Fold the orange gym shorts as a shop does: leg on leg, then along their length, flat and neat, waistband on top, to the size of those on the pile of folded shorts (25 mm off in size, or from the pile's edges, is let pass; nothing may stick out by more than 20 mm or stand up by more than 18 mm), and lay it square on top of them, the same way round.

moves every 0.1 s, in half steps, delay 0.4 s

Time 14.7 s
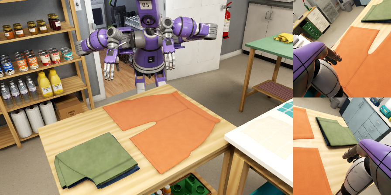C531 R447642549500600500478500403096t515488623i521606624m504606625r487607622e391622608 L521636563500600500488500599096t515512623i521394624m504394625r487393622e589605609

B502493506
B504488510
B505483513
B506479517
B507477519
B508474522
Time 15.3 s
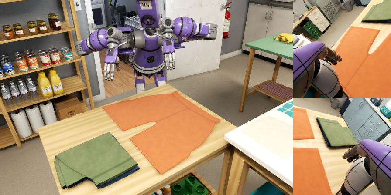C531 R447642548500600500479500402096t515488623i521606624m504606625r487607622e390622606 L521636562500600500487500599096t515512623i521394624m504394625r487393622e588605609

B510470525
B511467528
B512465529
B512463531
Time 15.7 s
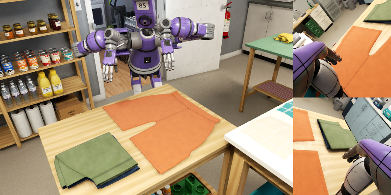C531 R445642542500600500483500401096t515488623i521606624m504606625r487607622e386622596 L518636560500600500482500598096t515512623i521394624m504394625r487393622e583605610

B512461532
B513460534
B513460533
B513460534
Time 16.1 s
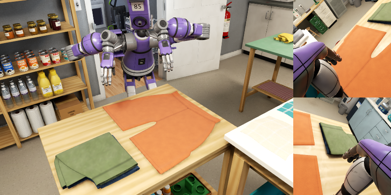C531 R444642532500600500491500400096t515488623i521606624m504606625r487607622e380622581 L515636556500600500474500597096t515512623i521394624m504394625r487393622e575605611

B513460533
B513460533
B513461532
B512463531
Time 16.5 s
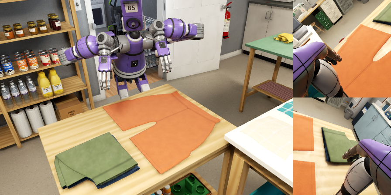C531 R443642520500600500501500400096t515488623i521606624m504606625r487607622e375622563 L512636551500600500465500594096t515512623i521394624m504394625r487393622e567605611

B511466529
B510469527
B509471524
B508474522
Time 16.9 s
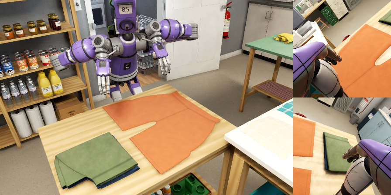C531 R444642508500600500510500401096t515488623i521606624m504606625r487607622e372622545 L509636545500600500457500590096t515512623i521394624m504394625r487393622e558605611

B507477519
B506481516
B505484513
B503489509
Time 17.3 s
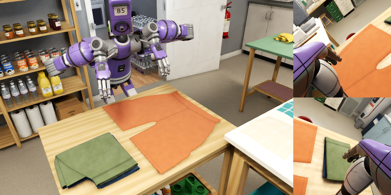C531 R445642499500600500517500402096t515488623i521606624m504606625r487607622e370622531 L508636541500600500450500587096t515512623i521394624m504394625r487393622e552605610

B502493506
hold
hold
B501500500
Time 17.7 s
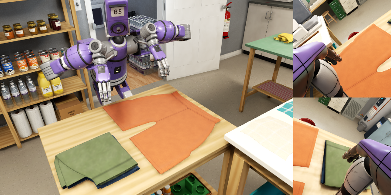C531 R446642494500600500522500402096t515488623i521606624m504606625r487607622e370622523 L507636538500600500446500584096t515512623i521394624m504394625r487393622e548605609

B503500500
B504500500
B505500500
B505500500
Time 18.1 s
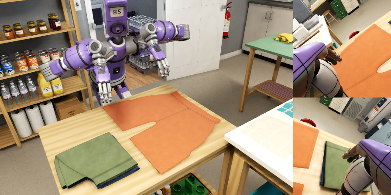C531 R447642493500600500522500403096t515488623i521606624m504606625r487607622e370622522 L507636538500600500446500584096t515512623i521394624m504394625r487393622e548605609

B506500500
B507500500
B508500500
B509500500
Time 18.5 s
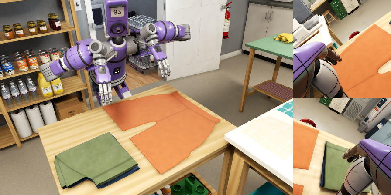C531 R447642492500600500523500403096t515488623i521606624m504606625r487607622e371622521 L508636537500600500446500584096t515512623i521394624m504394625r487393622e549605608

B510500500
B510500500
B510500500
B511500500
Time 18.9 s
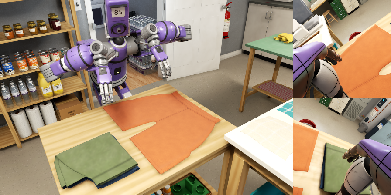C531 R449642489500600500522500403096t515488623i521606624m504606625r487607622e373622518 L509636534500600500446500584096t515512623i521394624m504394625r487393622e550605605

B511500500
B511500500
B511500500
B512500500
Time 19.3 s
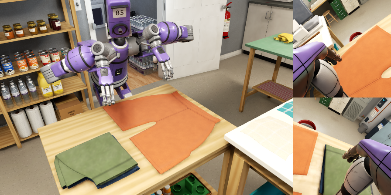C531 R451642486500600500522500403096t515488623i521606624m504606625r487607622e375622515 L512636531500600500446500584096t515512623i521394624m504394625r487393622e553605602

B512500500
B511500500
B511500500
B510500500
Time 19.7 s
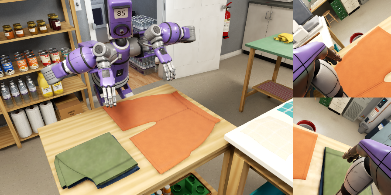C531 R454642482500600500522500403096t515488623i521606624m504606625r487607622e378622511 L514636527500600500446500584096t515512623i521394624m504394625r487393622e555605598

B510500500
B510500500
B509500500
B508500500
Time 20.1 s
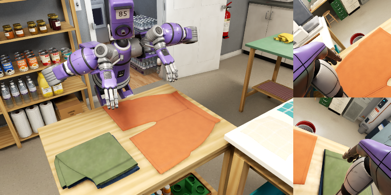C531 R456642478500600500522500403096t515488623i521606624m504606625r487607622e380622507 L517636523500600500446500584096t515512623i521394624m504394625r487393622e558605594

B508500500
B507500500
B506500500
B505500500
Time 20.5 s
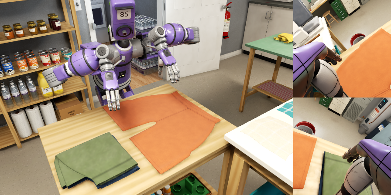C531 R458642475500600500522500403096t515488623i521606624m504606625r487607622e382622504 L519636520500600500446500584096t515512623i521394624m504394625r487393622e560605591

B504500500
B503500500
B503500500
hold
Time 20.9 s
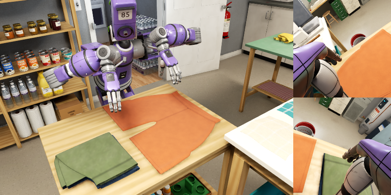C531 R460642472500600500522500403096t515488623i521606624m504606625r487607622e384622502 L520636517500600500446500584096t515512623i521394624m504394625r487393622e561605589

hold
hold
hold
hold
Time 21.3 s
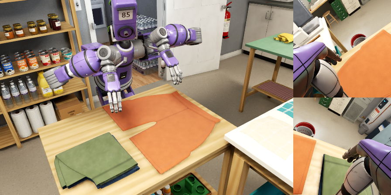C531 R461642471500600500522500403096t515488623i521606624m504606625r487607622e384622501 L521636516500600500446500584096t515512623i521394624m504394625r487393622e562605588

hold
hold
hold
hold
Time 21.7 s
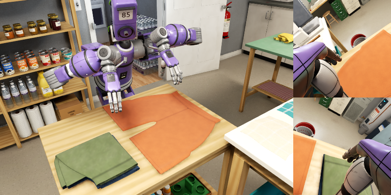C531 R461642471500600500522500403096t515488623i521606624m504606625r487607622e384622501 L521636516500600500446500584096t515512623i521394624m504394625r487393622e562605588

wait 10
R512504488500498500500t500505501i500495501m500494500r500494500 L516504498t500495501i500505501m500506500r500506500
R527508476500494500500t500511501i500489501m500489500r500489500 L534510495t500489501i500511501m500511500r500511500
R539514464500492500500t500511501i500488501m500488500r500488500 L548516493t500489501i500512501m500512500r500512500
R543516460500492500500t500513500i500488500m500488500r500488500 L553520492t500488500i500512500m500512500r500512500
R546520455500492500500t500512500i500489500m500488500r500488500 L559522489t500488500i500511500m500512500r500512500
R552522452498490500500t500512500i500489500m500488500r500488500 L565526489t500488500i500511500m500512500r500512500
R557526449498488500500t500512500i500489500m500488500r500488500 L571530488t500488500i500511500m500512500r500512500
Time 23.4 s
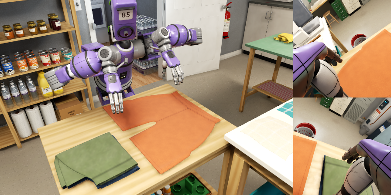C531 R464643468500600500525500403087t515496624i521597626m504598625r488598622e388623499 L525637516500600500446500584086t515504624i521403626m504402625r488402622e564607590

R557530447500488500500t500501500i500500499m500499500r500495500e545506489 L571534490t500494500i500506500m500507500r500506500
R557534447500488498500t501512499i500494499m500497499r500495500 L571538490t500490499i500505499m500503499r500505500
R557536445498488498500t499500500i500497500m500497500r500498500 L571542490t500501500i500502500m500502500r500502500
R557542447498488498500t500503500i500495500m500495500r500496500 L571546490t500497500i500503500m500503500r500503500e511522523
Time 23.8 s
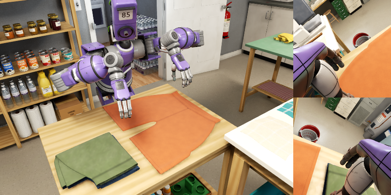C531 R474647459500600500531500405057t515511624i521583626m504583625r488583622e398625496 L538642513500600500446500584057t515490624i521418626m504417625r488417622e568613595

R555544448498490498500t500501500i500497500m500496500 L569548490t501487498i500508499m500505500
R551546450498490498500t501516497i500493499m500497499 L565550489t500499500i500502500m500502500
R550550452498490500500t500501500i500499500m500498500 L561558491t500492499i500505500m500503500
R548550457498490500500t500507499i500496500m500497500 L557558490t499506501i500497501m500499500
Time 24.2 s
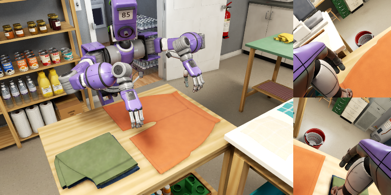C531 R486654448500600500540501408045t515518624i521577625m504578625r488577622e408627494 L553650511500600500446500584044t515483624i521424625m504423625r488423622e570618600

R545552459500492498500t499493501i500502501m500500501 L555558492
R539554462500492498500 L549560493
R536552467498494498500 L542560494t500502500
R532550471498494500500i500501500 L538558495e501520504
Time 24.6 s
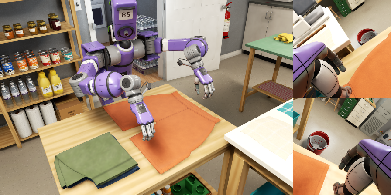C531 R496664438499600500546501411034t515524623i521572625m504574625r488575622e421630494 L565661509500600500446499584033t515476624i521429625m504427625r488425622e572624602

R529548474498494500500 L534554495
R523544478 L528548496
R518542483498496498500 L522548497
R516536486 L520542495
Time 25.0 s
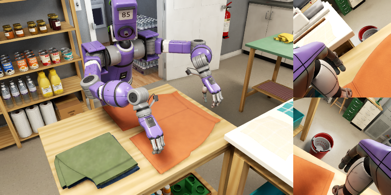C531 R504675431500600501551501414040t515520624i521574626m504574626r488575622e433634496 L575673507500600500446500584040t515481624i521426626m504425625r488425622e572630603

R512530488500498500500 L516534496
R507518493 L510518499
hold
hold
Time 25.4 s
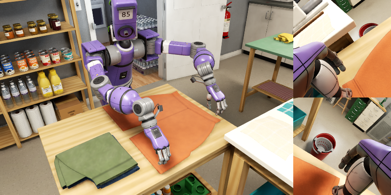C531 R509683426500600500554500416040t514519624i521574625m504574626r488575622e442637499 L581683507500600500446500584040t515481624i521426626m504425625r488425622e572634603

L498500500
R500502500 L500504500
R500514500 L500516500
R500528500 L500528500
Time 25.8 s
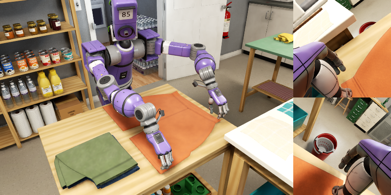C531 R510687425500600500554500416040t514519624i521574625m504574626r488575622e446637500 L583687506500600500446500584040t515481624i521426626m504425625r488425622e572635602

R500534500 L500532500
R502530500 L500530500
R502526500 L500526500
R500520500 L500520500
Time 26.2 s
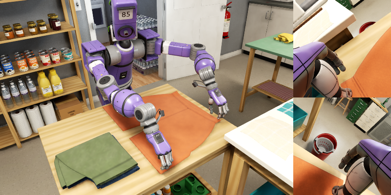C531 R510688425500600500554500416040t514519624i521574625m504574626r488575622e446638501 L583689506500600500446500584040t515481624i521426626m504425625r488425622e572636602

R500516500 L500516500e500502500
R500512500 L500512500e501496496
R500508500 L500508500e500500500
R500506498 L500508500
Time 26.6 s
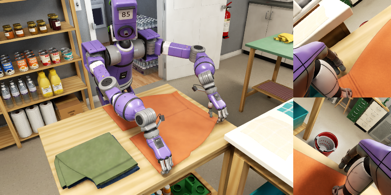C531 R510694425500600500554500416040t514519624i521574625m504574626r488575622e448640502 L583694506500600500446500584040t515481624i521426626m504425625r488425622e571639602

hold
R500506500t501500501
hold
hold
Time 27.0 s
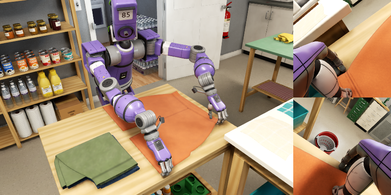C531 R510696425500600500554500416040t515519624i521574625m504574626r488575622e449641502 L583696506500600500446500584040t515481624i521426626m504425625r488425622e571638602

R500506500t500503500i500497500m500497500r500497500 L498506502t501498500i500504499m500502500r500503500
R498506502t500505500i500495500m500495500r500495500 L497506505t501495500i500506499m500505500r500505500
R497506505t500505500i500495500m500494500r500495500 L495506505i500505500r500505500
R495506505t501505500i500495500m500494500r500495500 L495506507i500504500m500505500r500505500
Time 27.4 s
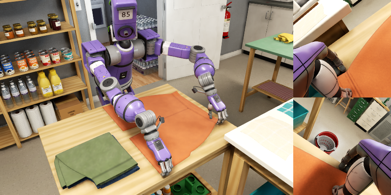C531 R510696425500600500554500416039t515520625i521574625m504574626r488575622e449641502 L583696506500600500446500584040t515481624i521426626m504425625r488425622e571638602

R495506505t501505500i500495500m500494500r500495500 L497506507t501497500i500504500m500505500r500505500
R497506505t500505500i500495500m500494500r500495500 L497506507i500505500m500505500r500505500
R497506507t500505500i500494500m500494500r500495500 L497506507t501498501m500505500r500505500
R495506507t500505500i500494500m500494500r500495500 L497506507t501498501i500505500m500505500r500505500
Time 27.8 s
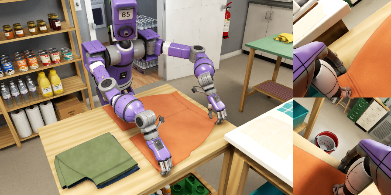C531 R509696426500600500554500416031t515523625i521569625m504569626r488570622e445642501 L582696507500600500446500584031t514477624i521431625m504430625r488430622e571638603

R495506505t501505500i500494500m500494500r500495500 L497506507t500498501i500505500m500505500r500505500
R495506505t500505500i500493500m500494500r500495500e481500493 L495506507t500496500i500506500m500505500r500505500
R495506505t500505500i500493500m500494500r500495500e481500495 L495506507t500496500i500506500m500505500r500505500
R495506505t500505499i500493499m500494499r500495500e483504496 L497506507t501496501i500507500m500505500r500505500
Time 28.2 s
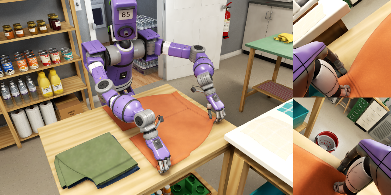C531 R509696427500600500554500416019t514528625i521563626m504562626r488563622e441643499 L581696508500600500446500584022t515473624i521435626m504436625r488436622e572638604

Rt500506500i500492499m500494499r500495500e490502499 Lt501497500i500508499m500506499r500505500
Ri500492499m500494500r500494500 Lt500495500i500509499m500506500r500506500
Rt500506500i500492498m500494500r500494500 L501508504t500494500i500508499m500505500r500506500
Rt501512496i499491497m500495498r500494500 Li500508498m500505500r500506500
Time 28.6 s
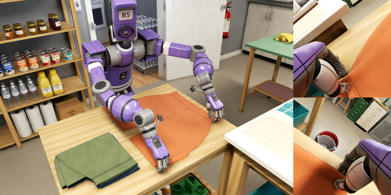C531 R508696428500600500554500416006t515534625i521556626m504554626r488557622e438643498 L580696509500600500446500584012t514468624i521441626m504441626r488442622e572639605

Rt503531487i497481492m501490494 Lt500498499i499504498m500506499r500505500
Rt506545475i496472486m502485491 Lt500494498i499505498m500502499
Rt507547472i495472484m502484491 Lt502477492i498514495m500505497
Ri495473485 Lt505462482i497524489m501509494
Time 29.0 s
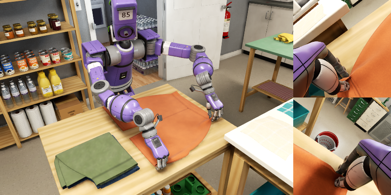C531 R508695429500600500554500416002t515535626i522552626m504551627r488550622e438643498 L580696509500600500446500584005t515466625i522446627m504447626r488449622e572639605

Lt507453473i496531484m501514492
hold
Rt507546472
R498510498
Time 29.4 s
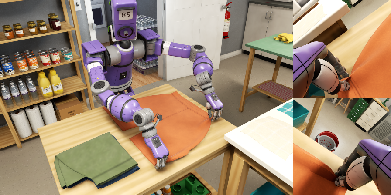C531 R508695429500600500554500416000t515537625i522549625m503548626r488547622e438643498 L580696510500600499446500584001t514464625i522448626m504449626r487453622e572639605

R498498500 L502502502
R498482502 L502492502
R496464503 L500482502
R497448505i496472484 L500472502
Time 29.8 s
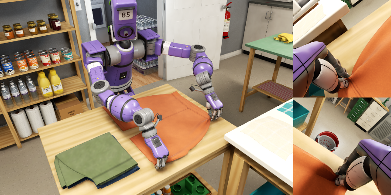C531 R508695429500600500554500416000t515537625i522549625m503548626r488547622e438643498 L580695510500600499446500584000t514462624i522449626m506449625r487453622e572639605

R495436509 L499466504
R494432511 L497462505
R490430514 L495462507e503478508
R488430518 L495460509e503476508
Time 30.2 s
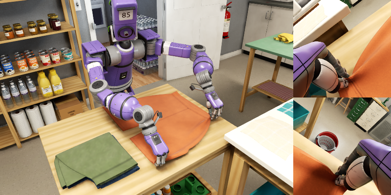C531 R507689430500600500554500416000t515537625i522549625m503548626r488547622e435640497 L580692510500600500446500584000t514461624i522449626m506449625r487453622e572637606

R487434522 L495462511
R485436522 L494464511
R485438522 L492466511
R485446524e475470495 L492468511
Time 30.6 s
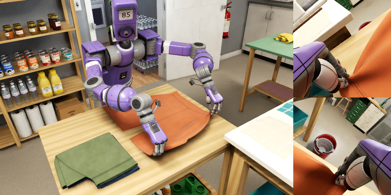C531 R506675432500600500554500416000t515537625i521550625m503548626r488547622e430634495 L579684511500600500446500584000t514461624i522449626m506449625r488453622e573633607

R485454524 L494472513
R485458522 L494476513
R490472516 L495486507
L498494502
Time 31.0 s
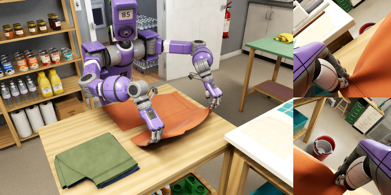C531 R503663437500600500554500416000t515537625i521550625m503548626r488547622e425629494 L578677513500600500446500584000t514461624i522449626m506449625r488453622e574631610

hold
hold
hold
hold
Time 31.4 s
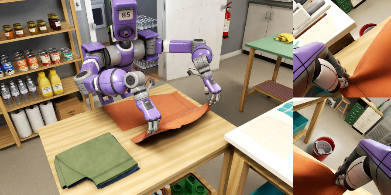C531 R501657441500600500554500416000t515537625i521550625m503548626r488547622e422626494 L577674515500600500446500584000t514461624i522449626m506449625r488453622e574630611

hold
R492478515 L496494503
R482456531 L495488507
R473444540 L493482509
R472448542 L495484511
R472452544 L495486509
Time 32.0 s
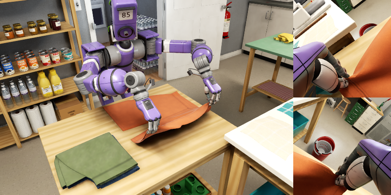C531 R501657441500600500554500416000t515537625i521550625m503548626r488547622e421626494 L577674515500600500446500584000t514461624i522449626m506449625r488453622e574630611

R472456544 L495488509
R470458547 L493486509
R469460549 L492486511
R467462551e464480505 L492486511
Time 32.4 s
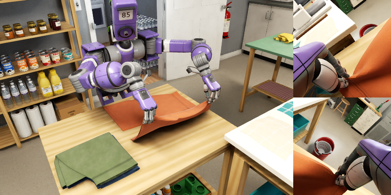C531 R496646449500600500554500416000t515537625i521550625m503548626r488547622e414622494 L576671517500600500446500584000t514461624i522449626m506449625r488453622e574628613

R469468549 L495488511
R479478533 L497492507
hold
hold
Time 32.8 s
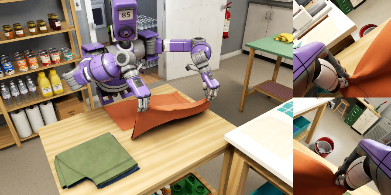C531 R490638459500600500554500416000t515537625i521550625m503548626r488547622e407620495 L574668519500600500446500584000t514461624i522449626m506449625r488453622e574627614

hold
hold
hold
B498500500
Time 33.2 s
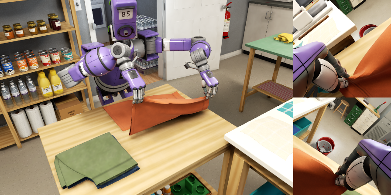C531 R486635464500600500554500416000t515537625i521550626m503548626r488547622e405618495 L573667520500600500446500584000t514461624i522449626m506449625r488453622e574627615

B490500500
B477500500
B462500500
B449500500
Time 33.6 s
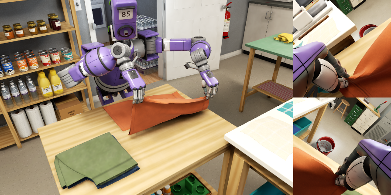C531 R486635464500600500554500416000t515537625i521550626m503548626r488547622e405618495 L573667520500600500446500584000t514461624i522449626m506449625r488453622e574627615

B440500500
B435500500
B435500500
B437500500
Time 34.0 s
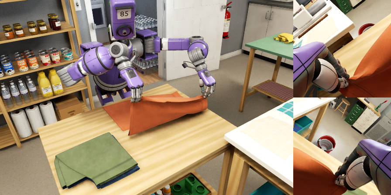C531 R481635473500600500554501416000t515538625i521550626m503548626r488547622e398618507 L568667529500600500446500584000t514461624i522449626m506449625r488453622e567627626

B443500500
B450500500
B462500500
B475500500
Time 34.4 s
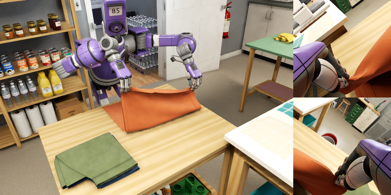C531 R466634495500600500554500416000t515538625i521550626m503548626r488547622e383618529 L553667551500600500446500584000t514461624i522449626m506449625r488453622e553627649

B489500500
hold
hold
hold
